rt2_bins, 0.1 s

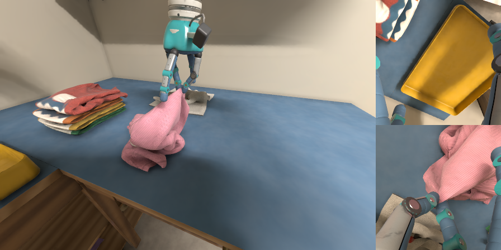R 476 17 149, 2 8 -100, 43 90 8, 0, tips 0 -7 125, 75 0 122, 0 4 127, -75 0 122. L 380 411 318, 0 0 -100, -50 -86 0, 126, tips 0 73 123, 93 0 112, 0 -72 123, -93 0 112. Base. Head 0 34. Camera 165 0 246, 83 0 -56, 0 -100 0

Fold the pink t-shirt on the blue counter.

0 126 123 129 127 129 128 255 128 128 128 128 128 128 128 128 128 128 128 128 128 128 128 128 128 128 0 128 128 128 128 128 128 128 128 128 128 128 128 128 128 128 128 128
